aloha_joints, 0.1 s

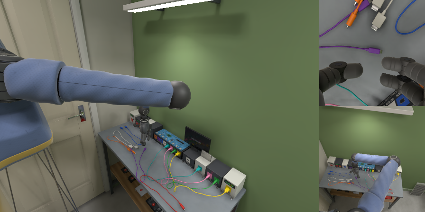R joints 79 35 -106 100 -70 -14 125, 704 -174 80, 1 -2 -100, 87 49 0, 27, tips 0 -26 159, 15 24 160, -15 24 160. Torso joints 891. Base. Camera 37 -882 814, 69 60 -41, 66 -75 1
[1.373, 0.618, -1.843, 1.753, -1.228, -0.253, 2.177, 0.18, 0.000, -0.026, 0.159, 0.015, 0.024, 0.160, -0.015, 0.024, 0.160, 0.891, 0.000, 0.000, 0.000]

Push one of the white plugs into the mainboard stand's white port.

[1.346, 0.592, -1.808, 1.763, -1.252, -0.262, 2.430, 0.18, 0.000, -0.026, 0.159, 0.015, 0.024, 0.160, -0.015, 0.024, 0.160, 0.892, 0.000, 0.000, 0.000]
